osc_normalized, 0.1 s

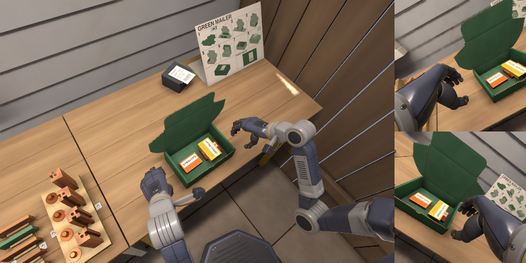R 509 -63 165, 9 18 -98, 94 31 14, 52, tips 15 13 124, 21 81 125, 4 81 125, -12 81 122, -28 83 109. L 454 255 184, 20 -23 -95, -97 -15 -17, 39, tips 15 -20 124, 21 -74 125, 4 -74 125, -12 -75 122, -27 -77 109. Base. Camera 228 298 896, 44 -26 -86, -40 -91 7

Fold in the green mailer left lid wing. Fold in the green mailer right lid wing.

[0.095, -0.097, 0.057, 0.025, 0.036, -0.042, 0.12, 0.000, 0.000, 0.000, 0.000, 0.000, 0.000, 0.000, 0.000, 0.000, 0.000, 0.000, 0.000, 0.000, -0.019, 0.000, 0.129, 0.012, 0.057, -0.036, 0.024, 0.056, 0.33, 0.000, -0.031, -0.006, 0.000, 0.012, 0.000, 0.000, 0.006, 0.000, 0.000, 0.000, 0.000, 0.000, 0.000, 0.000, 0.000, 0.000, 0.000]
